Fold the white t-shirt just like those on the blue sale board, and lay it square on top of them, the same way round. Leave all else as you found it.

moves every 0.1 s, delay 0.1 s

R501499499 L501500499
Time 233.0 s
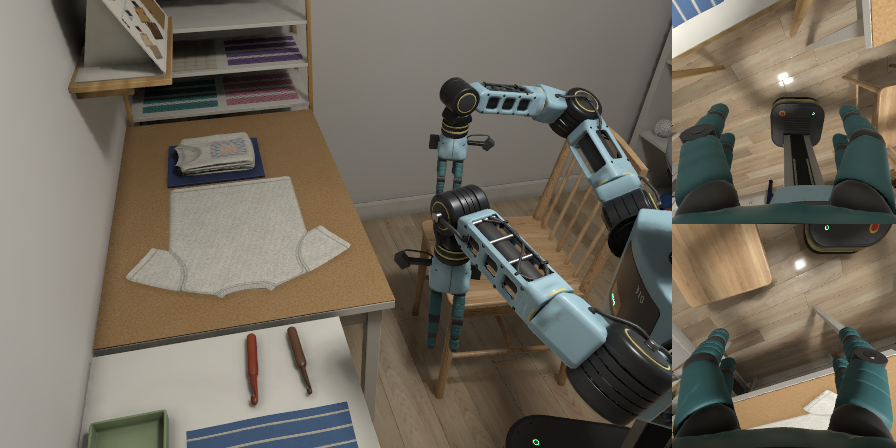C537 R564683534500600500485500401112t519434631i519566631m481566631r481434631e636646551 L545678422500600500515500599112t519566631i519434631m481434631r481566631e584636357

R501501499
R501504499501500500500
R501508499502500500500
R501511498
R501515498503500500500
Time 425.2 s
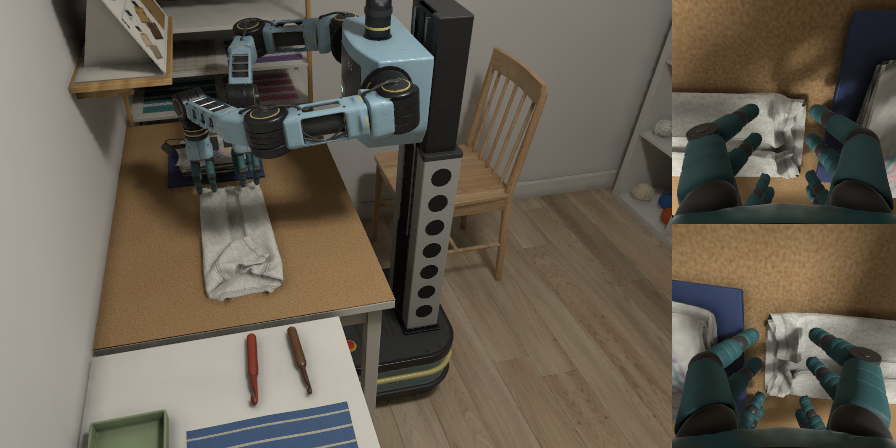C537 R436702572498600496536497407051t519467631i519534631m481534631r481466631e436636650 L410703564504600497477503597052t518534631i519466631m481466631r481533631e463638512

hold
hold
L501500500
hold
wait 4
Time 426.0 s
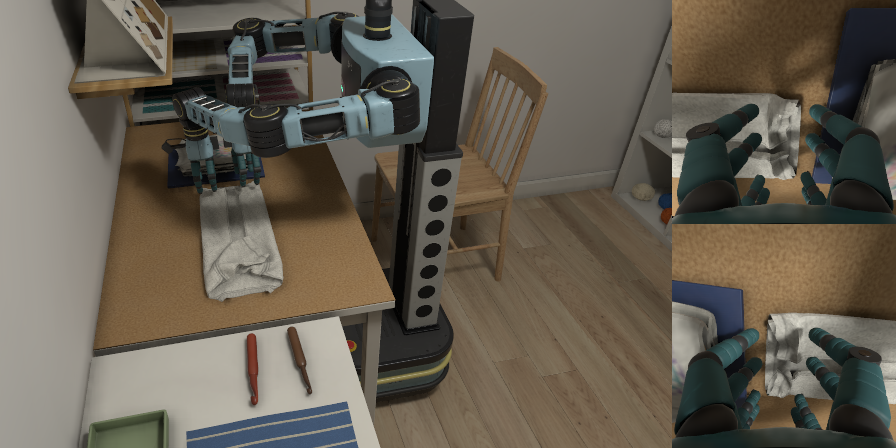C537 R436702572498600496536497407051t519467631i519534631m481534631r481466631e436636650 L410703566504600497477504597052t518534631i519466631m481466631r481533631e463638514

R502499499 L501500499
hold
hold
L501499499
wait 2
R501501500 L502500500
R501502500 L502501500
R501504500 L502503500
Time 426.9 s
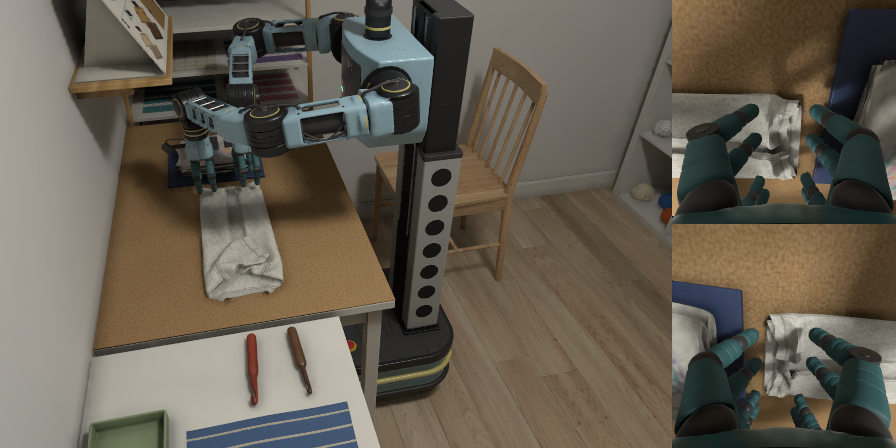C537 R437702572498600496536497407051t519467631i519534631m481534631r481466631e436636649 L410703565504600497477503597052t518534631i519466631m481466631r481533631e463638514

R501505500 L502504500
R501507500 L502505500500501501500
R501507500 L502506500
R502508500 L502506500
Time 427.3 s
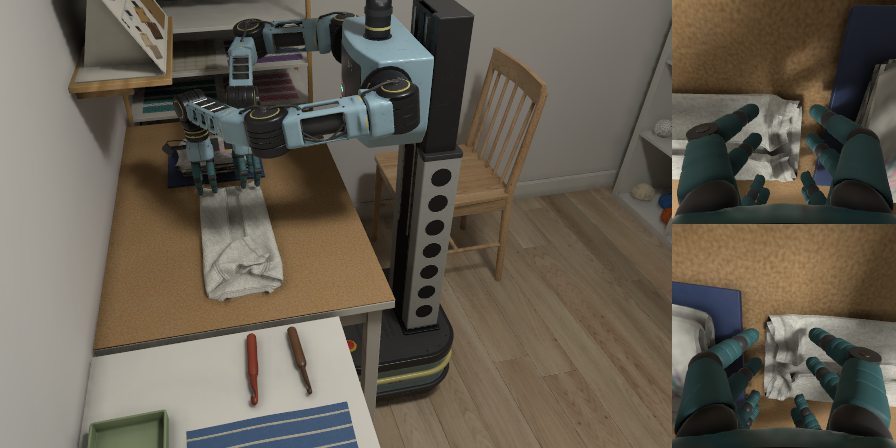C537 R437703572498600496536497407051t519467631i519534631m481534631r481466631e436636649 L410704565504600497477504597052t518534631i519466631m481466631r481533631e463639514

R502507500499500500500 L502506500
R502507500 L502505500
R501507501 L502505500
R501508501 L502505501499500500500
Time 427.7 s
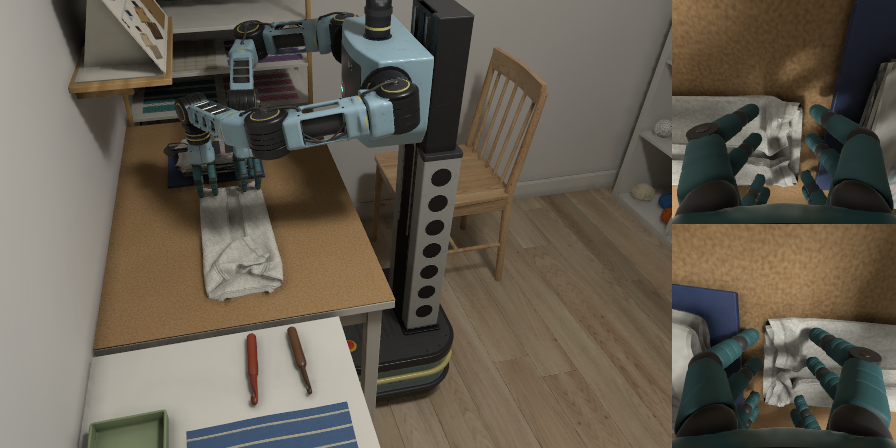C537 R437706572498600496536497407051t519467631i519534631m481534631r481466631e436638650 L411707565504600497478503597052t518534631i519466631m481466631r481533631e463640514

R501507501 L502505501
R502506500 L502505501
R502504500 L501504500
hold
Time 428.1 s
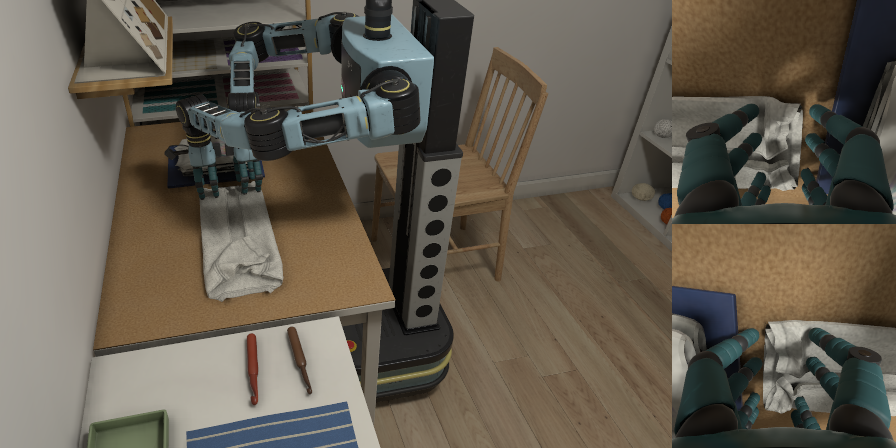C537 R437708572498600496536497407051t519467631i519534631m481534631r481466631e436639650 L411708566504600497478504597052t518534631i519466631m481466631r481533631e463640515

R501501500
hold
hold
hold
R501500500 L502500500
